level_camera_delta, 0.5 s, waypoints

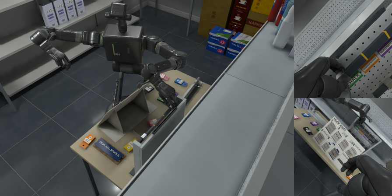R -538 934 1204, 7 100 -3, 91 -8 -40, 30, tips 15 37 124, 21 83 125, 0 83 126, -9 33 67, -19 34 61. L 125 961 883, 30 94 -19, -63 34 70, 23, tips 19 -53 118, 22 -94 127, 4 -88 127, -10 -33 67, -20 -34 60. Base. Camera 1279, 0 71 70, 100 0 0

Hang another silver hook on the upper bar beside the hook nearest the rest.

R500500500500500500499t500501500i501500500m500500500r500500501l501500500 L495483504500500500502t499501501i499499499m500500499r500500500l501499500 B500500500
